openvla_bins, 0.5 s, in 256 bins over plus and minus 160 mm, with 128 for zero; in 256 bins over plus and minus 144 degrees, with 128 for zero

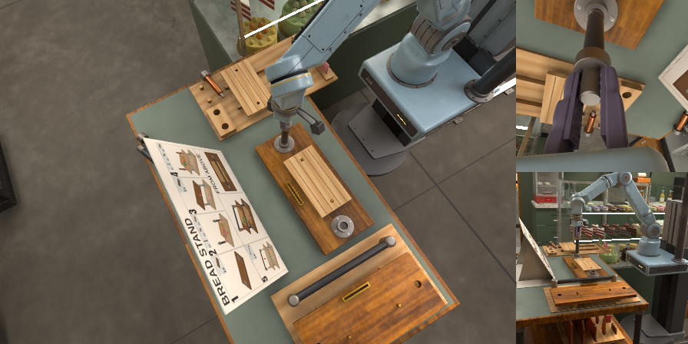R 70 -128 756, 4 31 95, -45 85 -26, 15. Base. Camera 853, -5 -32 -95

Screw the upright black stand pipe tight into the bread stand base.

125 123 130 130 145 179 1 128 128 128
